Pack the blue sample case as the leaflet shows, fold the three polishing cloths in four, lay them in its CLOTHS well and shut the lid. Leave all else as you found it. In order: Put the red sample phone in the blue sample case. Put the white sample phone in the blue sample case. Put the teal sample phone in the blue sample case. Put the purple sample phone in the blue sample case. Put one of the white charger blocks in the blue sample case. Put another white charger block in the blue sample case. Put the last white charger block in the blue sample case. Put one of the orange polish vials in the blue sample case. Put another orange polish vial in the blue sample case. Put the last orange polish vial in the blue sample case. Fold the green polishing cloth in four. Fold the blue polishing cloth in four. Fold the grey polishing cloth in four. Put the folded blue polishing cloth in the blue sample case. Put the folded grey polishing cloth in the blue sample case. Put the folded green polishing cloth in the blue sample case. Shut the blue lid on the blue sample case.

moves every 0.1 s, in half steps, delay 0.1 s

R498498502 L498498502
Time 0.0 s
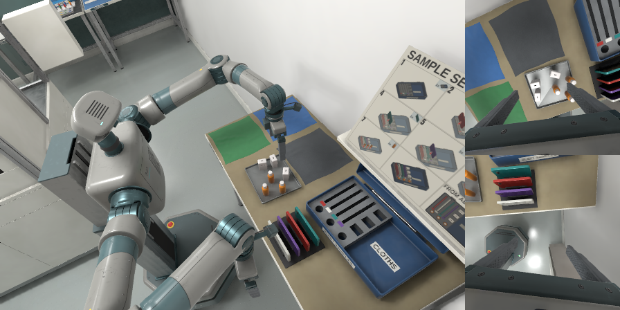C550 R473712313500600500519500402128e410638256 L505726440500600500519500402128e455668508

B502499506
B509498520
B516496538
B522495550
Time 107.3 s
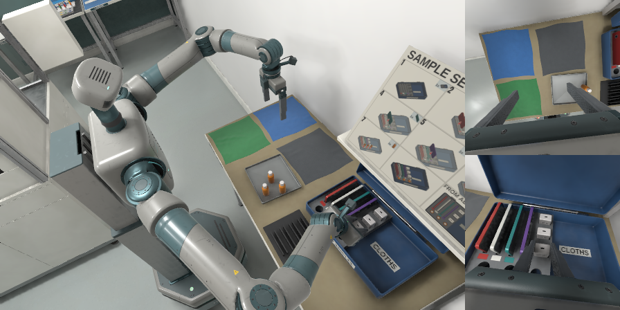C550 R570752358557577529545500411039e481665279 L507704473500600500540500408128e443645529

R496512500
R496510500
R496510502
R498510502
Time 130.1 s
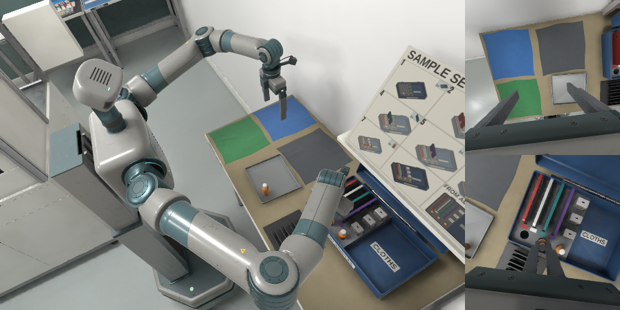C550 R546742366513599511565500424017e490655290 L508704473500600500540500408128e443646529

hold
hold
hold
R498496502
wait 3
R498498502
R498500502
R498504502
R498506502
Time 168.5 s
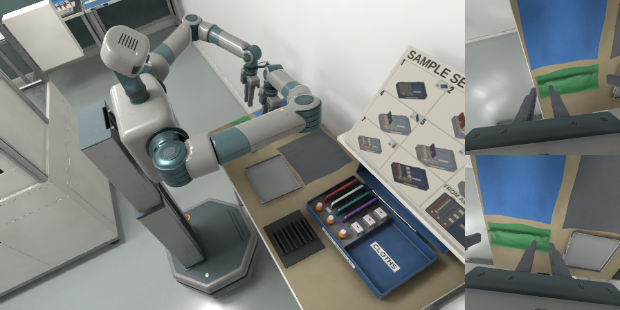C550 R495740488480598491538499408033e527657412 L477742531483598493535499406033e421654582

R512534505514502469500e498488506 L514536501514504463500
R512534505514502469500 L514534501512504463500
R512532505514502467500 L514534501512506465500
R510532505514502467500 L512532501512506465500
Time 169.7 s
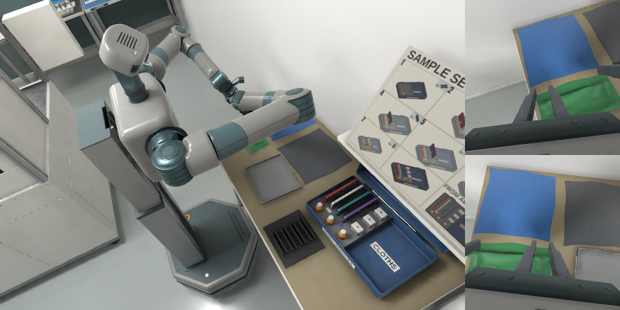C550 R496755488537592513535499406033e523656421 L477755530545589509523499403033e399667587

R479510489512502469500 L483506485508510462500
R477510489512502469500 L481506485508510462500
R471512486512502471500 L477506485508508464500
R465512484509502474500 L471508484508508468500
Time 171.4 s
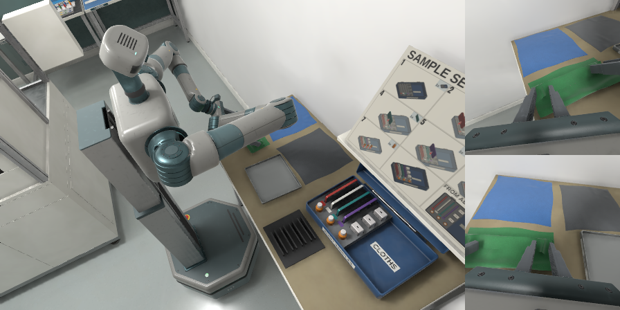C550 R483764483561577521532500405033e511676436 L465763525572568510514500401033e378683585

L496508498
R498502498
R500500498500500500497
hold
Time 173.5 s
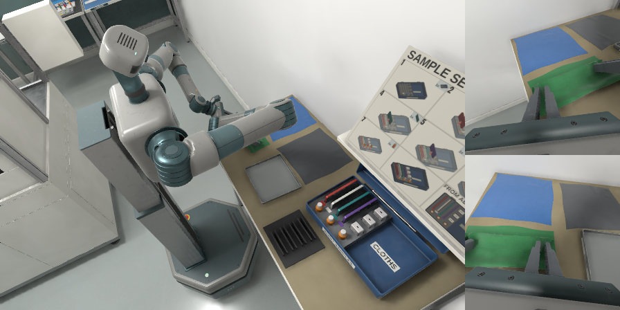C550 R483765483561577521532500405012e511677436 L464765525572568510514500401012e378684585

R500498498502500498494 L498498498500500500494
L498498500502500500495
hold
R500500494498500500500
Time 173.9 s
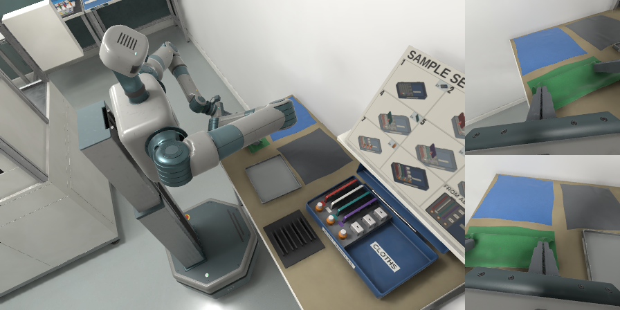C550 R483765484561576522533501405003e510677436 L464765524573568509513499401002e378684585

hold
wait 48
R502496496498502504500 L500496502500498504500
R506492498498502508500 L504494502500496508500
R510488503495502514500 L510488503499496516500
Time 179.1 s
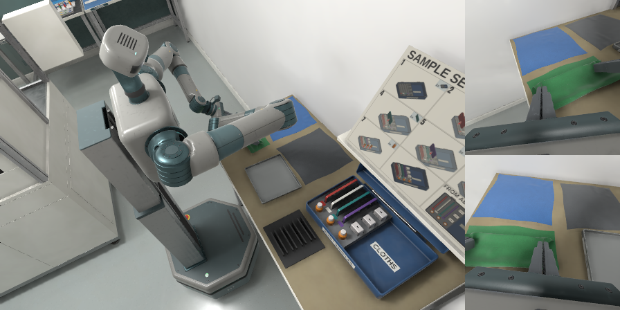C550 R483765483560577521533500406003e511677435 L464765524572568509513499401002e378684585

R514484505493500520500 L514486503499496524500
R516482505491500526500e534460464 L516482503496494530500
R518480507488500529495 L518480501494494536500
R516482505488502531500 L516480503494494538500
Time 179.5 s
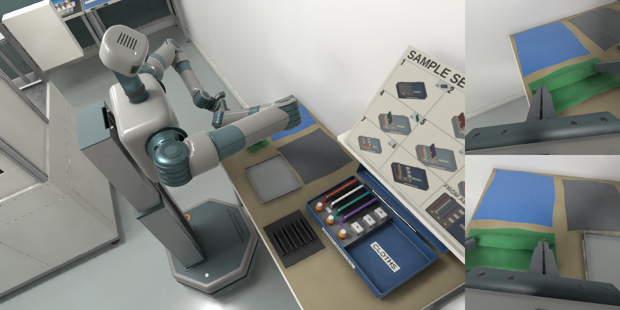C550 R485763485552583518532500405003e515673431 L467763525564576510516499401002e384680586

R514484505488504533500 L514482503494494540500e572448504
R512484503490504536500 L510486503494494540500e572450500
R510484503490504536500 L508486502492492540500e568450497
R510484503490504534500 L508486502492492540500
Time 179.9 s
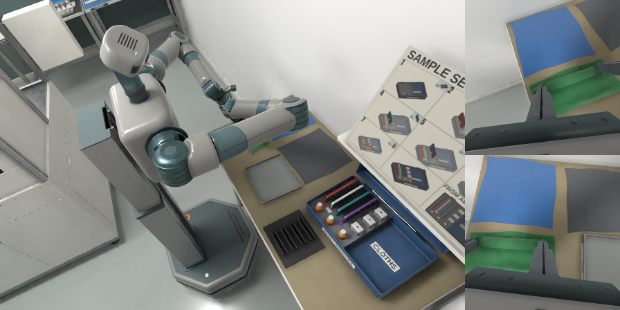C550 R487760486535593511531500405002e520667424 L470760526545589508519500402002e395672587

R510486503490504534500 L510484503492494538500
R510490503490504534500 L508488502492494538500
R508494500492504534500 L508492502492496540500
R508498500492504534500 L508496500492496540500
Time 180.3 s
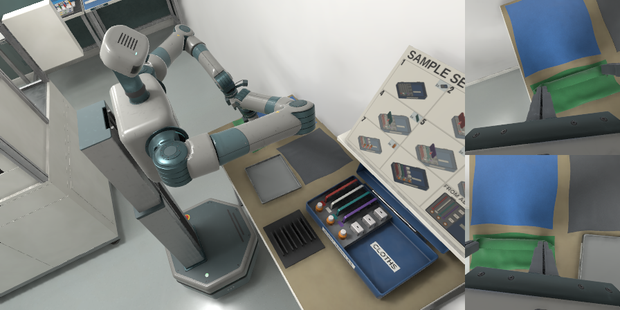C550 R489758487516599504529500404002e524666417 L471758527523597505523499403002e405665586

R508500500492504534500 L508498502492498540500
R508500500492504534500e505516482 L508498500490498538500
R508500500492504534500 L508498502490498538500
R508498500492504534500 L506498502490498538500e561494475
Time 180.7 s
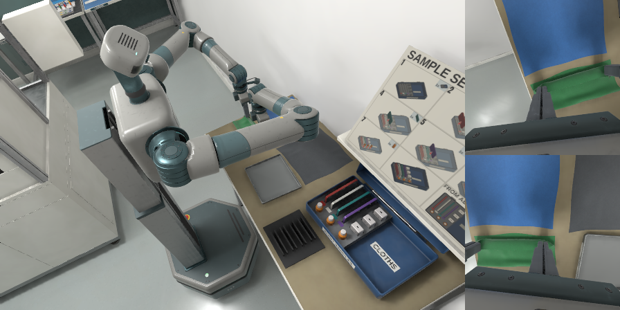C550 R491759487496600499526500404002e526668412 L473758528500600500525500403002e415662583

R508498500490504534500 L506498502490498538500
R508496500490504534500 L508496500492498538500
R506498500492504534500 L508496500492498538500
R506500500492504534500 L506500502492498538500
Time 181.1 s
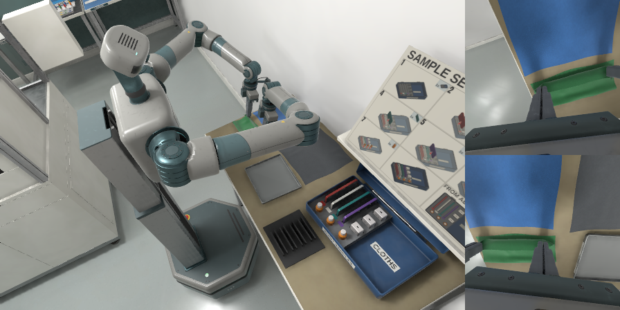C550 R492758488476597494524500403002e525672411 L474758528478597493526499404002e425661579

R504504498492504534500 L504502502490498538500
R504506500492504534500 L502506500490498538500
R502508498492504534500 L502508500490498538500
R502508500494504534500 L502508500490498538500
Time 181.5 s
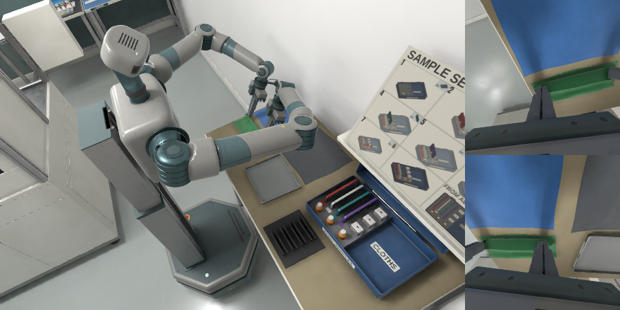C550 R493759488456589490522500402002e523679412 L475759529457589487528499404002e435664574

R502508498494504534500 L502508500490498538500e567534445
R502508498494504534500 L502506500490498538500e565540441
R504508498492504534500 L502506498490498538500
R502506500494502530500 L502506498490498534500
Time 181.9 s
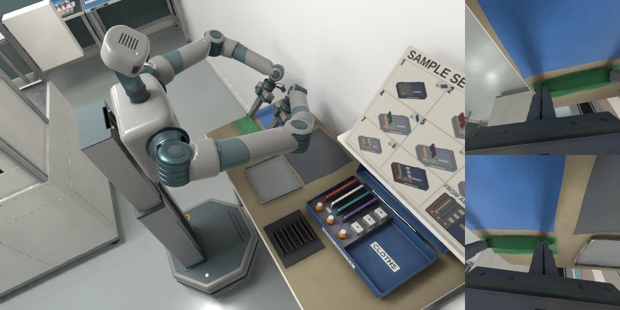C550 R494761489438578488519501402002e520686415 L476761529438576480529499404002e445670565

R502504500495502526500 L502506500492498530500
R500504498495502520500 L502502500495500522500
R498500498497502514500 L500500498497500516500
R498500496
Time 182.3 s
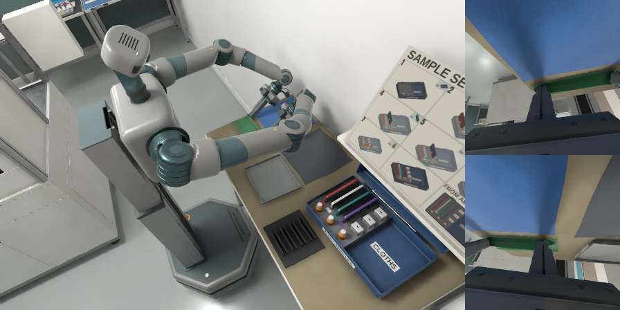C550 R495762489426566487517500402002e514691422 L477762530426562475531499405002e453678557

R498498496500500504500 L498500496500500504500
R498498496
L498498498
hold
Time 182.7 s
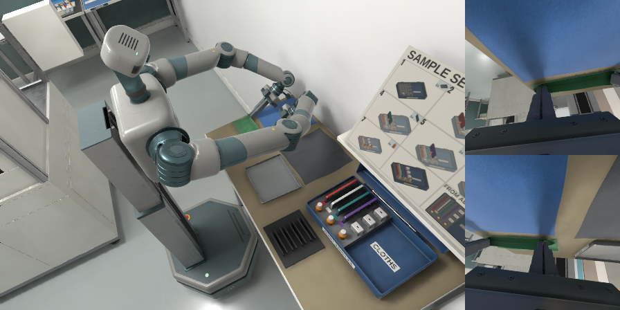C550 R495762489423563487517500401002e512692424 L477762529423559475531500405002e454680554

hold
hold
R494492494 L494494496
R488486491 L488488493
R481478489500498500500 L479478489
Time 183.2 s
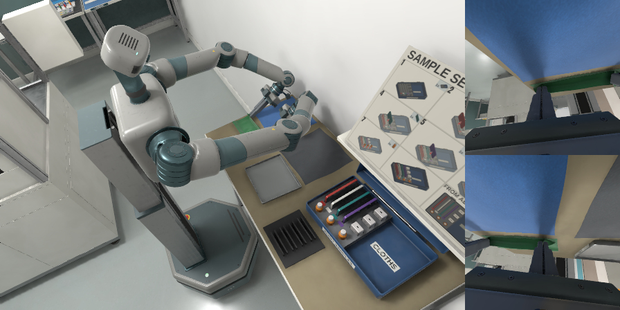C550 R494762489423563487517500401002e512692424 L477762529423559475531500405002e454680554

R471470486 L471470486
R463462482500496502500e519486475 L463462484
R459456478 L459456482
R455454478500496504500 L457454480
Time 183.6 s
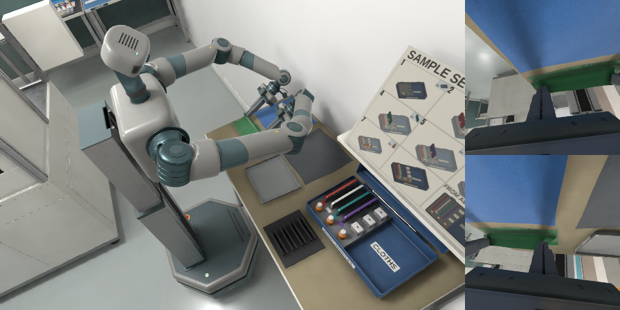C550 R490757487424563485519500402002e516691419 L472757527423559475531500405002e451677559

R451456475500496504500 L453456478e474470531
R447462475500496504500 L449462475
R445468473498496504500 L445466475
R441474473498496506500 L441472473
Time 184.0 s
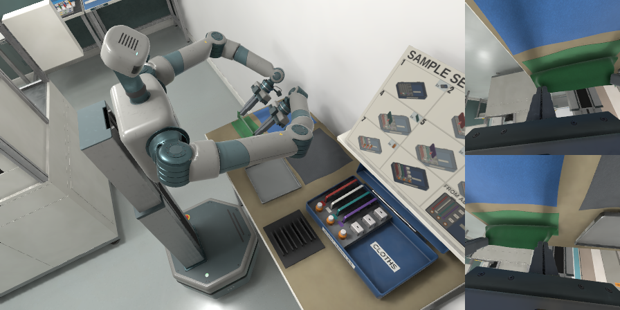C550 R482750483423562484521500402002e520689413 L464750524424560475531500405002e445671565

R441480473500496506500 L443478475
R445486475500496506500 L447486477
R457494478500496504500e501506490 L457494480
R469502484 L469502484
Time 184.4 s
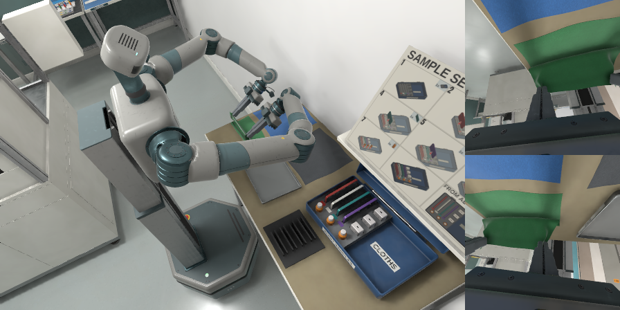C550 R472747479422560482523500403002e521690408 L455747520423559475531500405002e439669570

R481510489 L481510489
hold
hold
R498500496 L498500498
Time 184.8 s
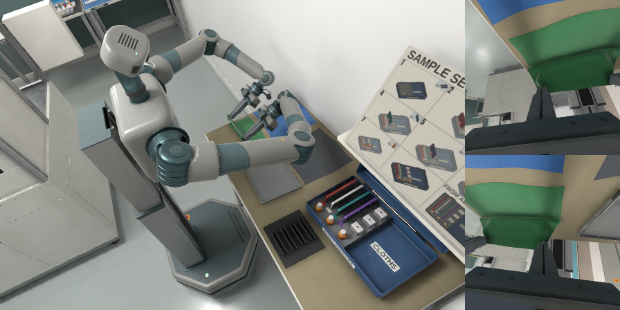C550 R469749478422559481524500403002e521691407 L452749518423559475531500405002e437670572

hold
hold
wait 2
R504502500 L504500500
R510504503500502502500 L510502503500500502500
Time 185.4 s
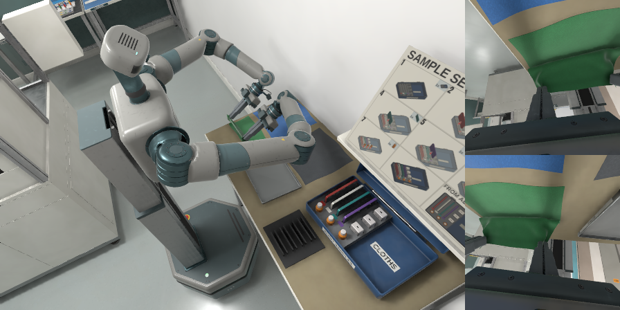C550 R469749478422559481524500403002e521691407 L451749518423559475531500405002e437670572

R520508507 L520508507500500504500
R528512509498502504500 L529512512500500506500
R537516512498502504500 L539516514498500506500
R543520514498504506500 L543520516498502508500
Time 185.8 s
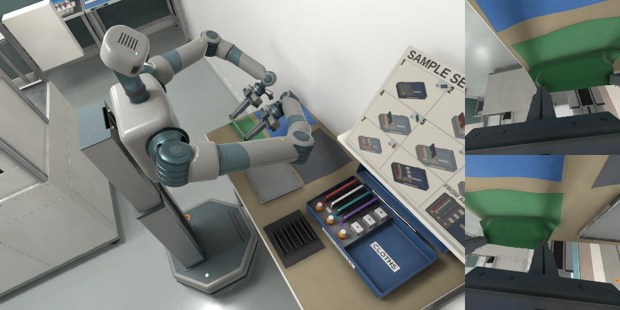C550 R472750479421558481523500403002e520692409 L455750520422557474531500405002e439671570

R545524516500504504500 L545524518498502506500
R543526516 L545526518500502506500e550524452
R541530516500502502500 L543532518500500506500
R539534516 L541534516
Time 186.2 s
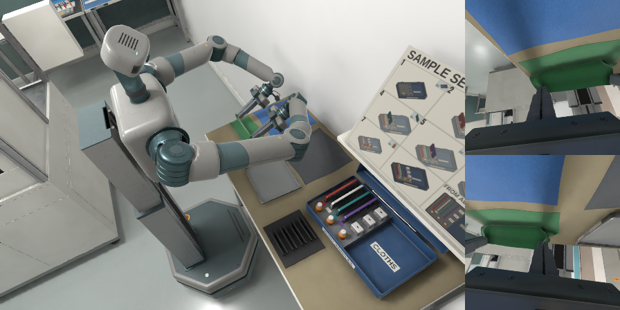C550 R480754482418555482521500402002e517694414 L462754523420553474531499405002e446676563

R535534514 L535534516500500504500
R531530512 L531530514
R524522507 L524522509500502502500
R516516503 L518516505
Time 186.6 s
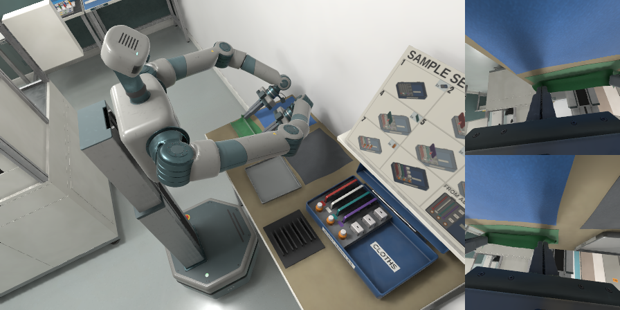C550 R486760486417554483520500402002e512696422 L469760526418550473531500405002e452681556

R508508500
hold
hold
hold
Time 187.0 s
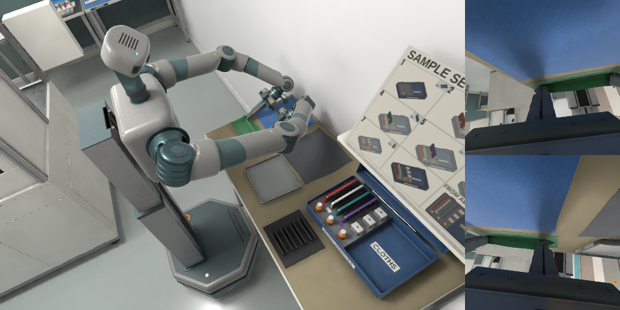C550 R489763487418554483520500402002e510696425 L472763527418550474530500405002e455683552

R500496496 L502496498
R502496498 L504496500
R504496498 L504496500
R502496498 L502496500
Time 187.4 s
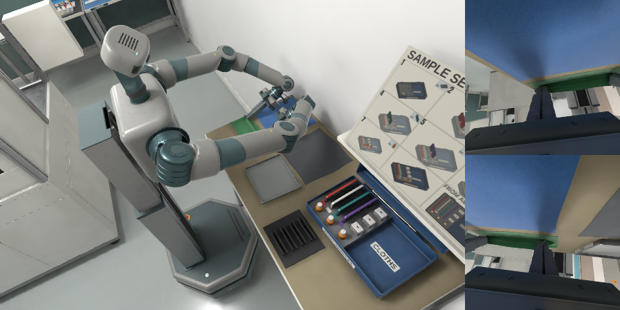C550 R489762487418554483520500402002e510696426 L472762528418550473531500405002e455683552

R500496498
L500496498
R500496496
hold
hold
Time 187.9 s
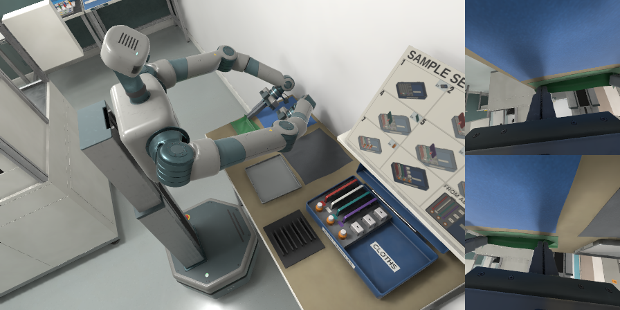C550 R489762487418554483521500402002e509696426 L473762528418550474530500405002e455683552

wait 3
R496498496
hold
R496496494
hold
hold
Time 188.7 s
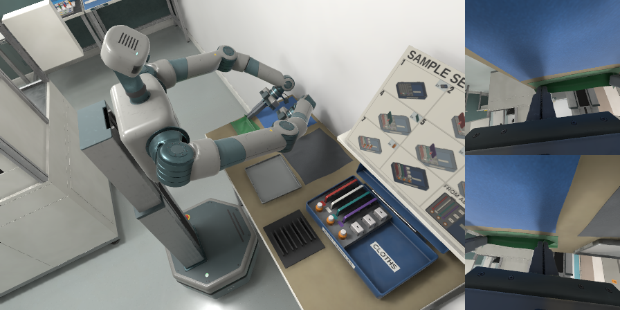C550 R489762487418554483520500402002e509696426 L473762528418550473530500405002e455683552

R498498496
hold
R498498496500500500522 L498498500500500500522
hold
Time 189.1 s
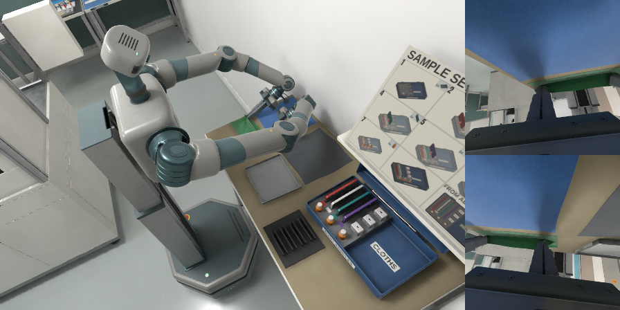C550 R489762487418554483520500402002e510696426 L473762528418550473531500405002e455683552

R500498494 L498498500
R500498494 L498496502
R502498494 L498496502
R502496494 L498496502
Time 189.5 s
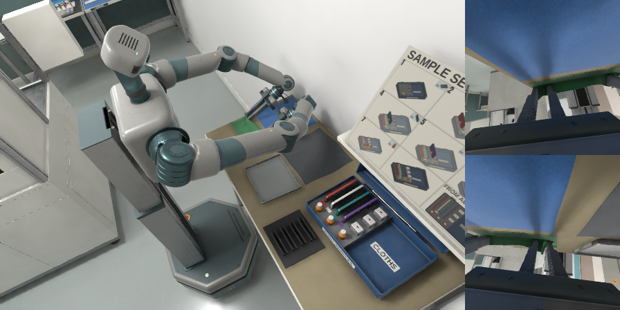C550 R490762486418554483520500402024e510696426 L473762528418550473531500405024e455683552

R500496494 L498498502
L498498500
R498498496
hold
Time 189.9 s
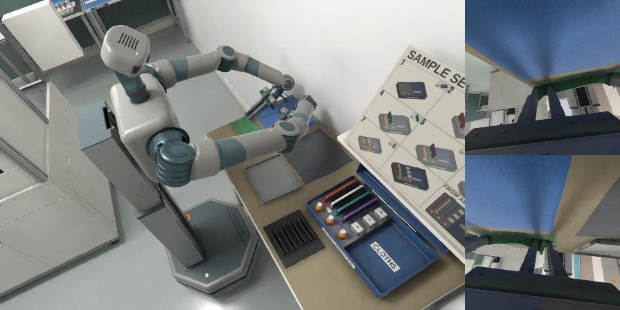C550 R490762486418554483520500402024e510696425 L473762529418550473531500405024e455683552

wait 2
R500496498502500496500 L502496498502500498500
R506492500502498492500 L506492500502498494500
R514486501503498488500 L512488505505498488500
R518482505503498484500 L518484509507498482500
